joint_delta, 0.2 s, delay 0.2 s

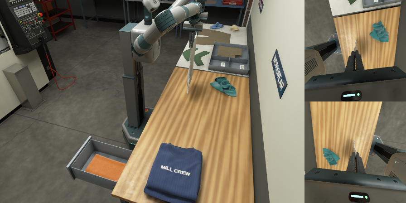R joints 139 34 -105 117 132 -85 -14, 433 -128 1317, 0 0 -100, -100 -1 0, 3. L joints 140 32 -106 116 133 -84 -14, 431 117 1318, -1 0 -100, 100 1 -1, 4. Torso joints 789. Base. Camera 640 -1539 1941, -27 73 -63, 94 33 -2

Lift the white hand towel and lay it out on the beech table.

R500500500500500500499497 L500500500500500500500501 B500500500
